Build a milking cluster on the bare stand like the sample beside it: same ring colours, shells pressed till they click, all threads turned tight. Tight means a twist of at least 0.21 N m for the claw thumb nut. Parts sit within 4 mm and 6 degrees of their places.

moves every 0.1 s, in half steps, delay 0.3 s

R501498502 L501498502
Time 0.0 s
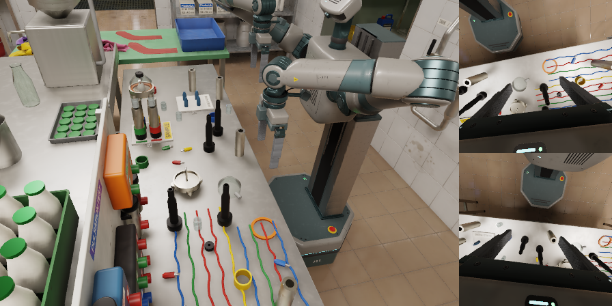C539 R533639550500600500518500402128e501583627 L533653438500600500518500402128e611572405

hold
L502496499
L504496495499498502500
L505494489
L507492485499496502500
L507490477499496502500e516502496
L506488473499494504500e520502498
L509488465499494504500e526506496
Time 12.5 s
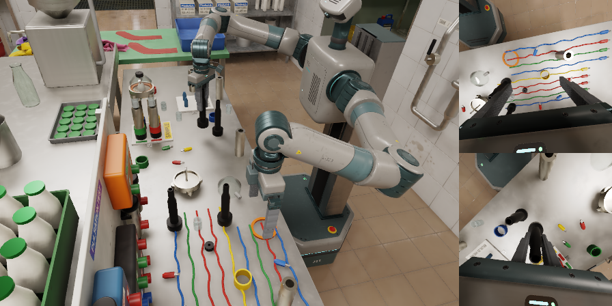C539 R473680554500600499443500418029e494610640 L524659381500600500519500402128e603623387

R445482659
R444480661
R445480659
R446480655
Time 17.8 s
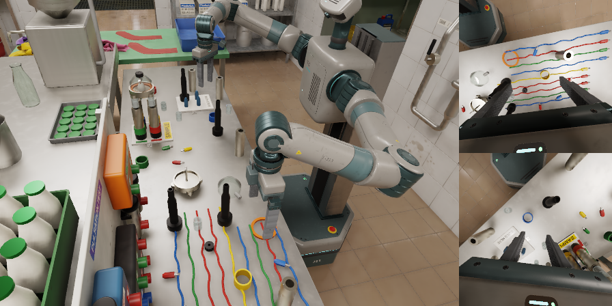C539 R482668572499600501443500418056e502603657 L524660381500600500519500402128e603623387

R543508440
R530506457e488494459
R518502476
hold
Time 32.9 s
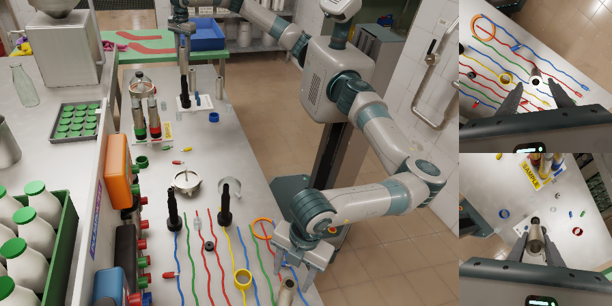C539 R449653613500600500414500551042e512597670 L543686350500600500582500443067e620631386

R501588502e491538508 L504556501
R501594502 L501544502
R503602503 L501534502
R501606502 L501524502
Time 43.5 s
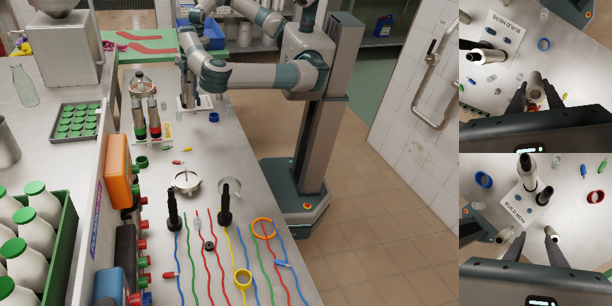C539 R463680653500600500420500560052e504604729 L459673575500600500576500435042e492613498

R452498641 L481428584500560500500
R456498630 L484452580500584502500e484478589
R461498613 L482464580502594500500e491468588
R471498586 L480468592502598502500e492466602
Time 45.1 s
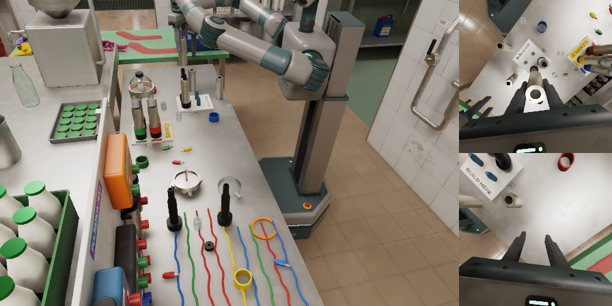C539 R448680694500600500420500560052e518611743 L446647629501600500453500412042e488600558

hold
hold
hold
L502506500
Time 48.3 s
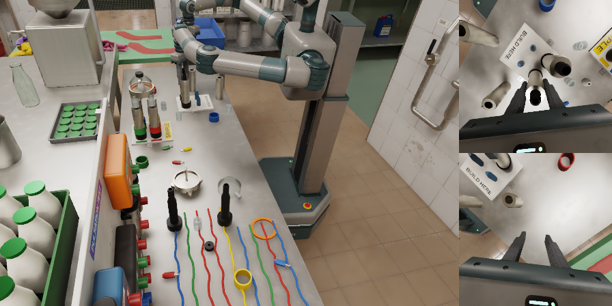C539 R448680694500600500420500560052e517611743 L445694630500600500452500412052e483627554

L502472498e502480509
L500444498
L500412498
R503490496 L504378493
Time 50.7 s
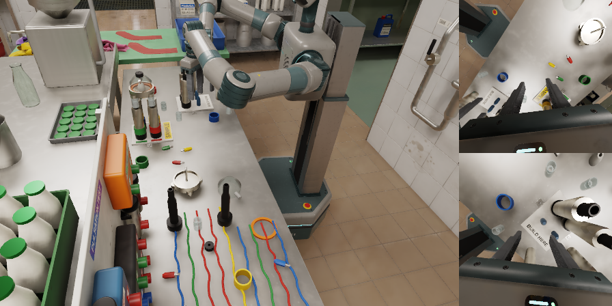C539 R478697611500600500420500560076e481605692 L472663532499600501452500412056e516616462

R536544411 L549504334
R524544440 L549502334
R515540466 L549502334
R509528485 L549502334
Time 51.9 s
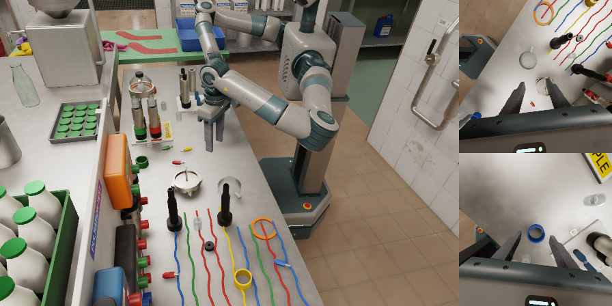C539 R487710586500600500420500560076e474613665 L494665451500600501452501412056e572627433

L531516396
L523524425
L513526456498500500500
L506522479
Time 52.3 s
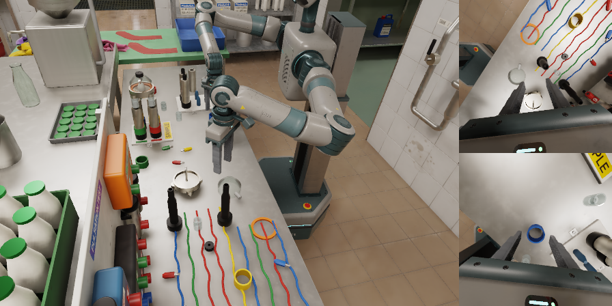C539 R487710586500600500420500560076e474613665 L501667429500600501452501412056e581629432

hold
L502504500
hold
hold
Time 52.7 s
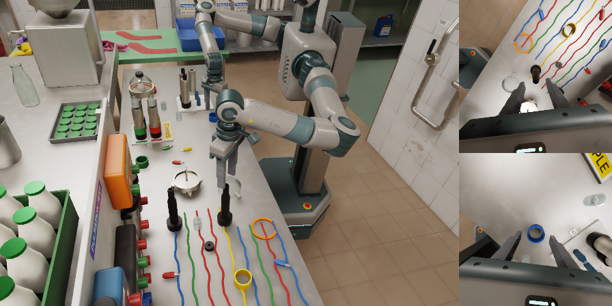C539 R487710586500600500420500560076e474613666 L502671423500600501452501412056e583629432

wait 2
R502498502 L501498504
R501498504 L501496506
hold
L501496506
hold
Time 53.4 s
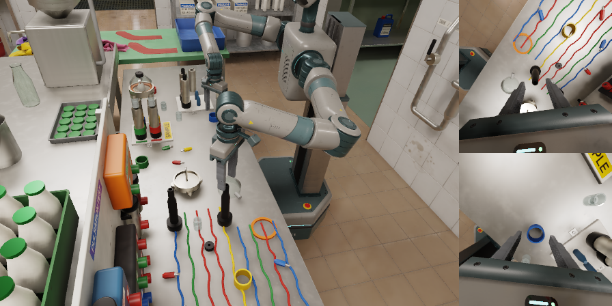C539 R487710586500600500420500560076e474613666 L502671423500600500452500412056e583629432

hold
hold
R502512502
R502524502
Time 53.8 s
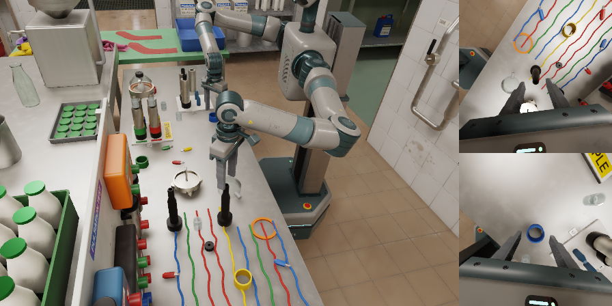C539 R487710587500600500420500560076e474613666 L502671424500600500452500412056e583629432

R502530502
R500526502
R502516502
R502508500500500500471
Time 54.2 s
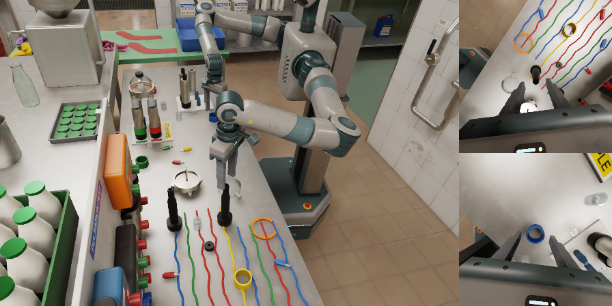C539 R487713587500600500420500560076e474615666 L502671424500600500452500412056e583629432

R502502500
hold
hold
R502496502
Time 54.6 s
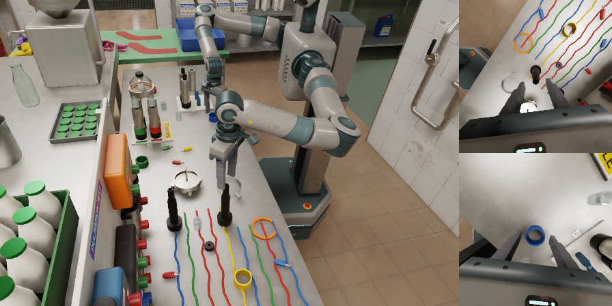C539 R487715587500600500420500560052e473617665 L502671424500600500452500412056e583629432

R502482502
R502462502e505474497
R502428502e510452502
R502398502e515432509
R496368507e522416521
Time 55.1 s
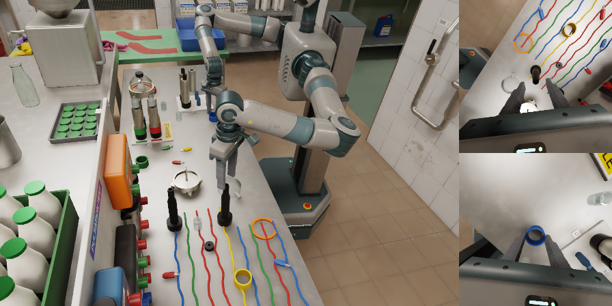C539 R487712587500600500420500560052e474615665 L502671424500600500452500412056e583629432

R491348513
R476340528
R460344545
R440360568
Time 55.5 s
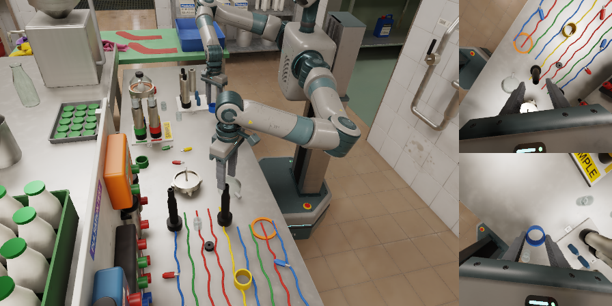C539 R486695587500600500420500560052e477603669 L502671424500600500452500412056e583629432

R424380585
R409404600
R399426610e530490587
R393444615
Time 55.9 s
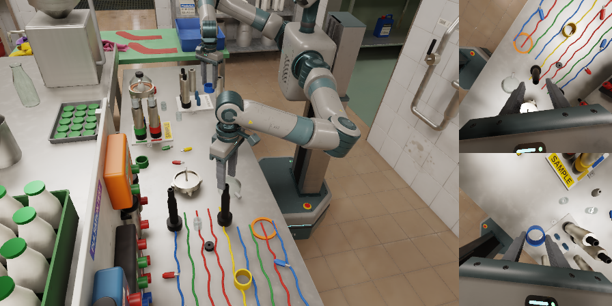C539 R476670598500600499420501560052e482593681 L502671424500600500452500412056e583630432

R394456614
R401466607
R409478598
R424502583
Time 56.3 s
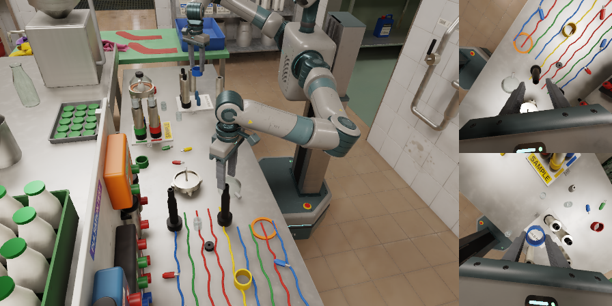C539 R461661613501600499420501560052e487592695 L502671424500600500452500412056e583629432

R440526566
R462542546
R478550526
R491544513
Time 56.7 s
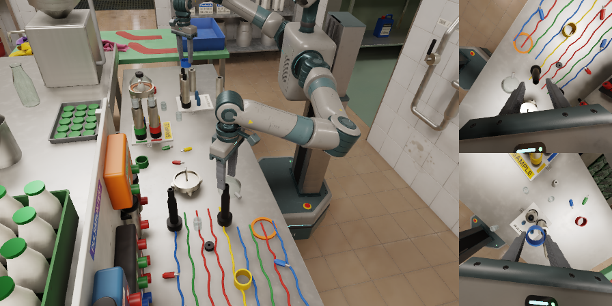C539 R447661628501600500420501560052e489596702 L502671424500600500452500412056e583629432

R499532506
R502518502
R502508502
hold
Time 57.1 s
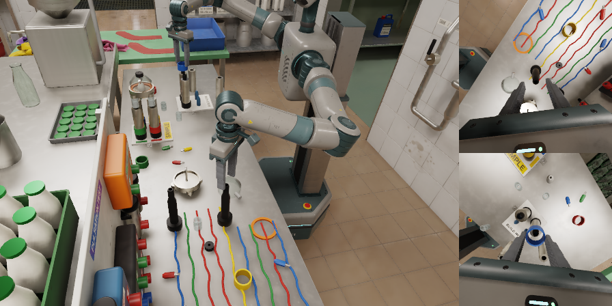C539 R445668630500600500420500560052e488600704 L502671424500600500452500412056e583629432

hold
hold
R502512500e497502495 L502514502
R502528500e495508495 L502532502
R502550500 L502564502
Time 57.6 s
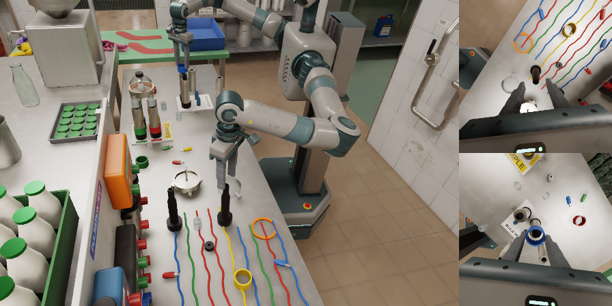C539 R445669630500600500420500560052e488601704 L502671424500600500452500412056e583629432

R502568500 L502586502
R502590500 L502596502
R502608502 L502594502
R502610502 L504582503
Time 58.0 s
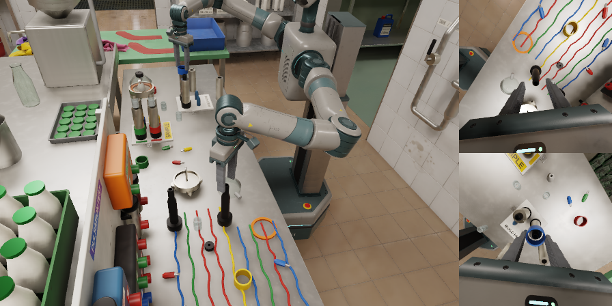C539 R445674630500600500420500560052e487603704 L502677424500600500452500412056e584631432

R502606502 L504568501
R504588501 L504550501
R504572501e489534492 L502534502
R502552500 L502518502
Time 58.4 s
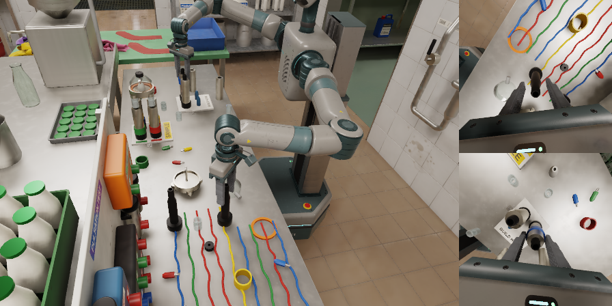C539 R445690630500600500420500560052e485612704 L502692424500600500452500412056e586632431

R502538502
hold
hold
hold
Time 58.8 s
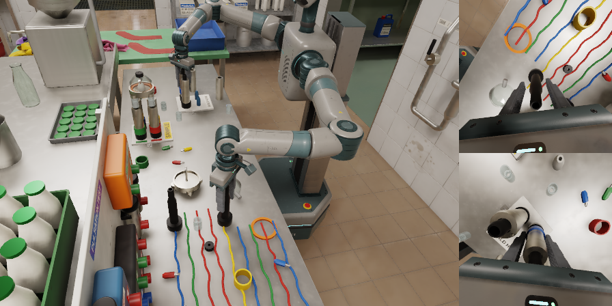C539 R445702630500600500420500560052e483617704 L502698424500600500452500412056e587633431

hold
hold
R502500502500500500510 L502496502500500500466
hold
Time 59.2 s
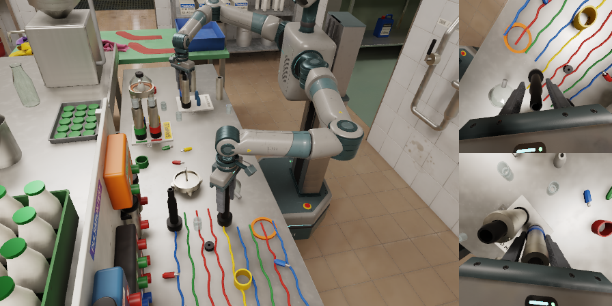C539 R445704630500600500420500560052e483617704 L502699424500600500452500412056e587633431

hold
hold
hold
hold
R502488500 L502488502
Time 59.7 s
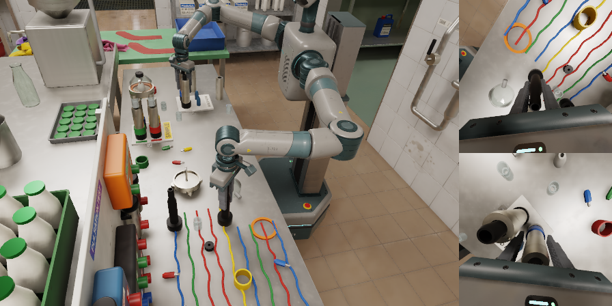C539 R445704630500600500420500560062e483617704 L502699424500600500452500412028e587633431

R502474500 L502472502
R502444500 L499444506
R502412502 L500412512
R502376502 L494396540
R502350502 L488398579
R503340517e524420503 L480422620
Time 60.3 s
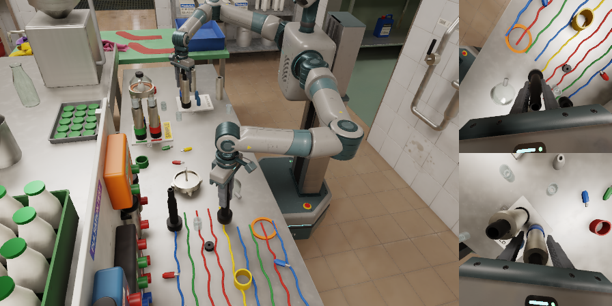C539 R445695630500600500420500560062e484614704 L502690424500600500452500412028e586632431

R504346542e533424519 L474450650
R507376579 L471474666
R509416620 L470486673
R510454653 L469490675
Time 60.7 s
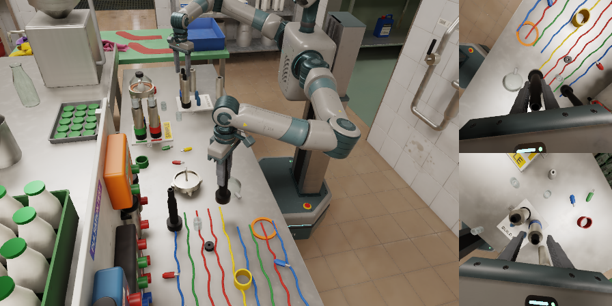C539 R445673632500600500420500560062e488602706 L499679439500600500452500412028e581631432

R511476671 L469492677e402496519
R512484676 L469494677e391492525
R514484676 L469494675
R513486670e579522587 L469494675
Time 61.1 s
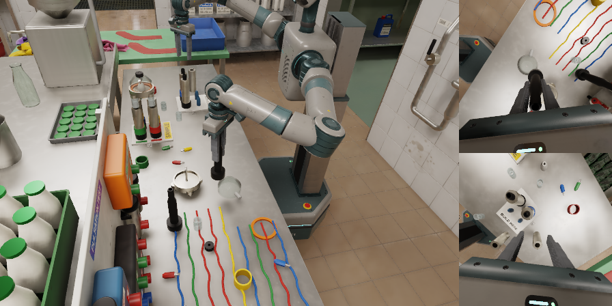C539 R446663652500600500420500560062e498600720 L493677466500600499452499412028e569631433

R511486659e571520573 L470492673
R510490633e558516556 L472492674
R508490602 L470492673
R507494567 L470492673
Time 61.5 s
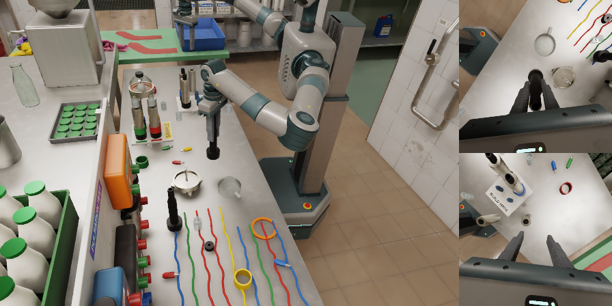C539 R448660683500600499420500560062e511604736 L487676498500600500452500412028e549630439

L470494673
L472494674e364478608
L472492672e375456616
L470492671e384452624
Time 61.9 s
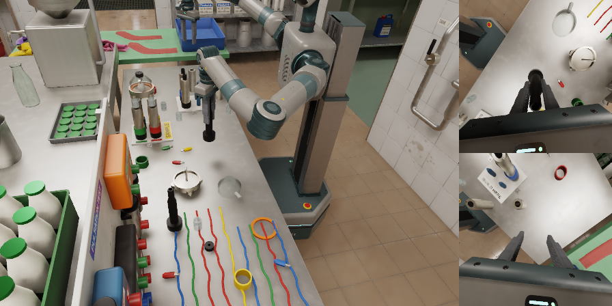C539 R448660693500600499420500560062e517606742 L483675522500600500452500412028e526628452

L470490671
L470492671
L470492671
R502496498 L470494671
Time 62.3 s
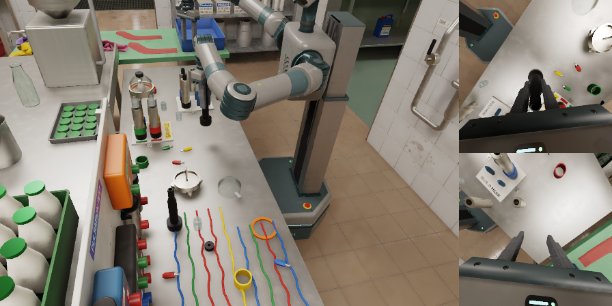C539 R448660694500600500420500560062e517606742 L478674549501600500452500412028e506621471

L470492671
L470492671
L470492669e449484665
L471492668
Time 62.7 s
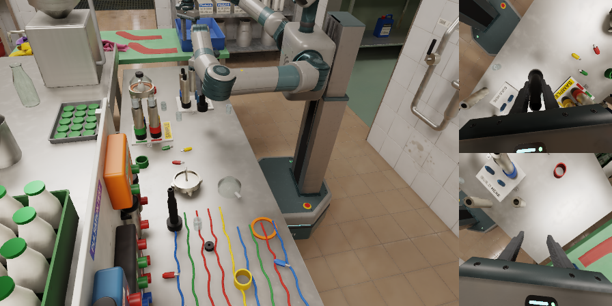C539 R448660694500600500420500560062e517606742 L472673581501600500452500412028e492619496

L470492663
L471494655
L474494644
L477498626
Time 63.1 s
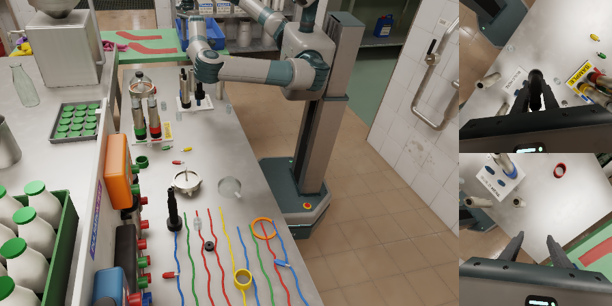C539 R448660694500600500420500560062e517606742 L467672604501600500452500412028e484616522

L481504608
L484516582
L489530557
L494538531e500516539
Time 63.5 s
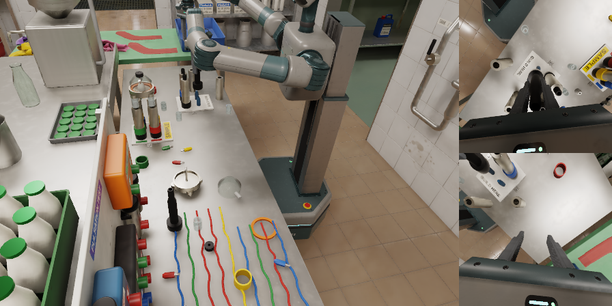C539 R448660694500600500420500560062e517606742 L463673628501600500452500412028e483616545

L497534514e498518518
L501524504e498514508
hold
hold
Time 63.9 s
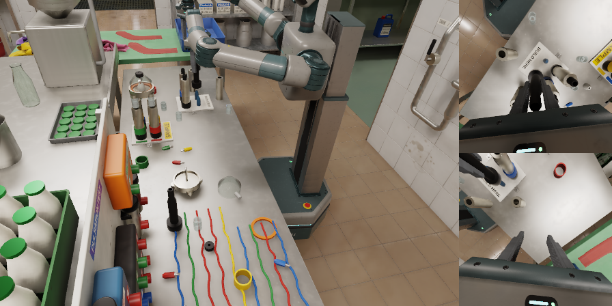C539 R448660694500600500420500560062e517606742 L462678634501600500452500412028e483618552

hold
hold
hold
hold
R503496496 L503498495
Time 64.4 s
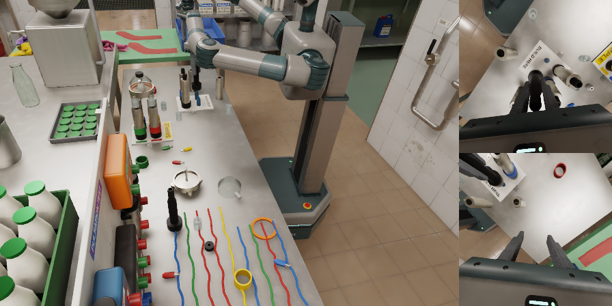C539 R448660694500600500420500560062e517605742 L462680634500600500452500412028e483620552

R503496495 L504498493
hold
hold
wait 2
L500508498
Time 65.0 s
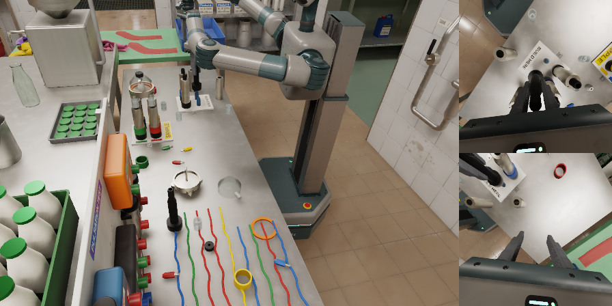C539 R448659693500600500420500560062e517605742 L462680634500600500452500412028e483620551

L500518498
L501530496
L501538496
L503546496
L502552498
L502552498
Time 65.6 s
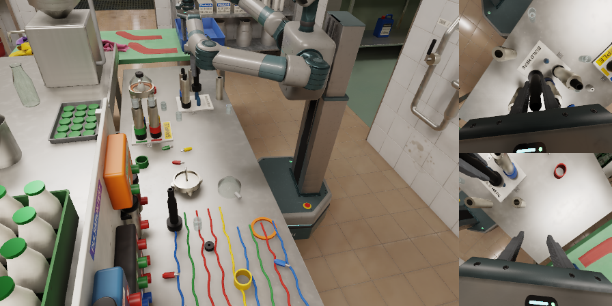C539 R448659693500600500420500560062e517605742 L461684633500600500452500412028e483622551

L502546498
L502534498
L502524498
L502512498
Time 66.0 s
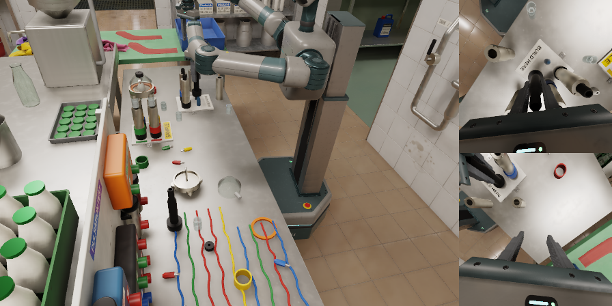C539 R448659693500600500420500560062e517605742 L461692633500600500452500412028e483628551

hold
hold
hold
L502496498500500502513
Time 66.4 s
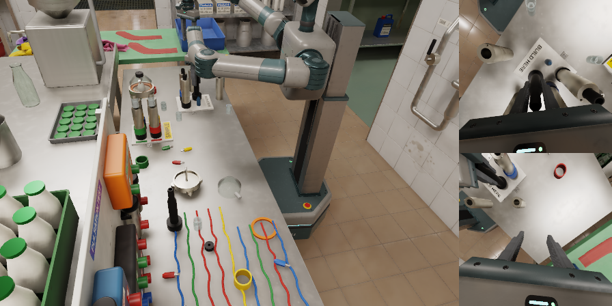C539 R448659693500600500420500560062e517605742 L461695633500600500452500412028e482630551

L502492498
L502480498
L502462498500500500500e501476504
L502426498e503456505
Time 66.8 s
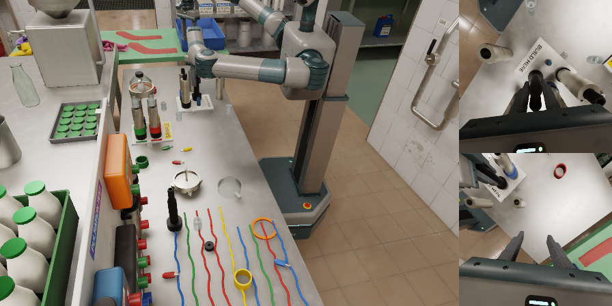C539 R448659693500600500420500560062e517605742 L461695633500600500452500412041e482630551

L502392498e506434509
L503360496e510418510
R503498496500500500506 L502338488
R511500488500506500500 L502338460
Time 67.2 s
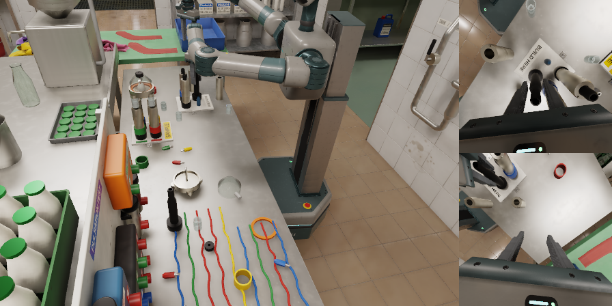C539 R448660693500600500420500560062e517605742 L461686633500600500452500412041e483624551

R523508474500514500500 L503356423500498500500e513414445
R542518451500528500500 L501398380500492500500e514420397
R561530429500540500500 L499440349500484500515e513446364
R579540408500552500500 L499476329500482498500e515474342
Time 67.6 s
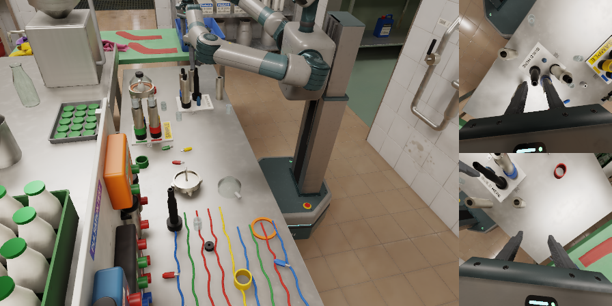C539 R449660693500600500421500561068e517606742 L461664631500600500452500412041e485609548

R594548394500560500500 L501498323500482498500
R602552386500566500500 L501510321498482498500
R607554383500570500500e474490477 L501514321498484500500
R607554383498570500500e466484467 L501514319498484500500
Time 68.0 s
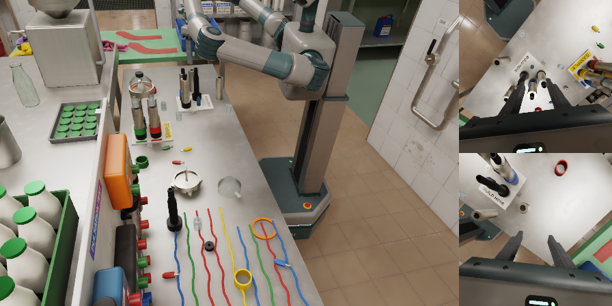C539 R458665682500600500436500577068e517606742 L461654608499600501459500409056e487602524

R605554384498568500500 L501514319498484500500
R599550391498564500500 L501516319498484498500
R589546401498558498500 L501516319498484498500
R576538415498550498500 L501514321500484500500e573526370
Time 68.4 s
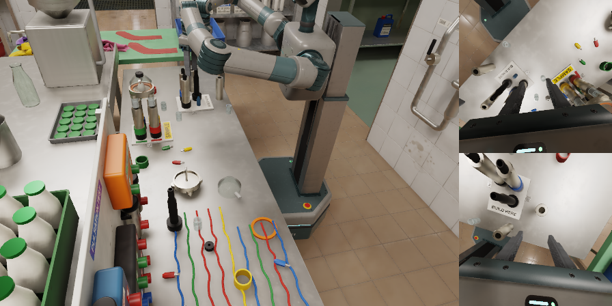C539 R476675661499600501473499596068e513604737 L461657576499600500468500405056e493606498

R563530431498540498500 L501514321500484500500e579522377
R547522448498530500500 L501514321500484500500
R533514466498520500500 L501514321498486500500
R520508480498512500500 L501514321498486500500
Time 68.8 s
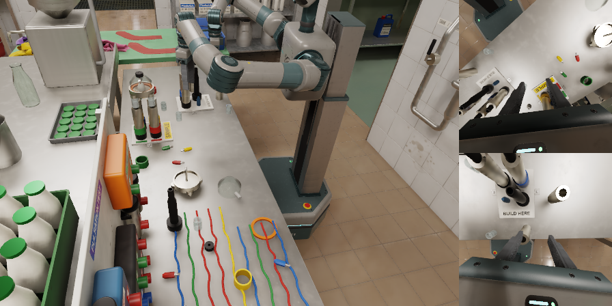C539 R489682647500600500502500600068e505601729 L460660547500600501477500403056e505610476

L501514321498484500500
L501514321498484500500e582522425
L500514323498484500500
L500512323498484500500
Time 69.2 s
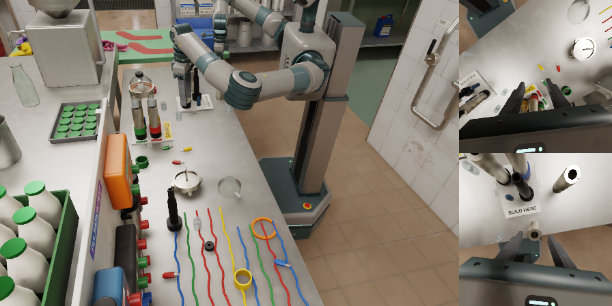C539 R493684642500600500512500599068e502601725 L460662518500600501485501401056e519615460

L501512323498484502500
L501514321498484502500
L501514321498484502500e556516464
L501514323500484500500e548508473
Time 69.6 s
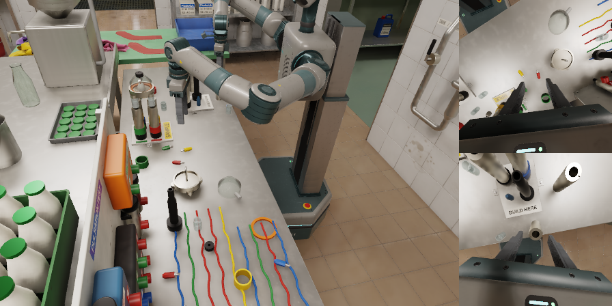C539 R493684642500600500512500599068e502601725 L460664493500600501492501400056e531618449

L501514323498484500500
L499512322498484502500
L498512324498486502500
L500512335498486502500
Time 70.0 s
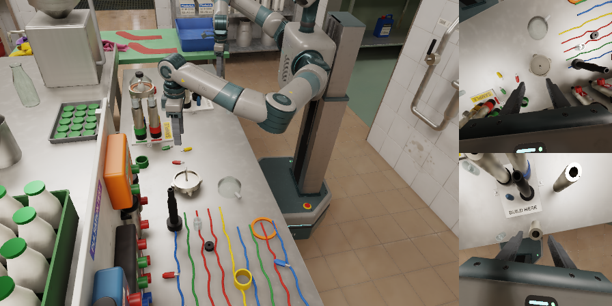C539 R493684642500600500512500599068e502601725 L459667465500600501501501400056e540620444

L500512347498486502500
L499510371498488502500
L499506394496490501500e471492515
L499502422
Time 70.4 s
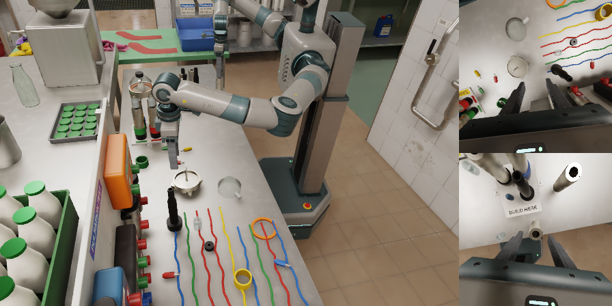C539 R493684642500600500512500599068e502601725 L459670434500600501510501401056e542622443

L500500449496496499500
L499498473
hold
hold
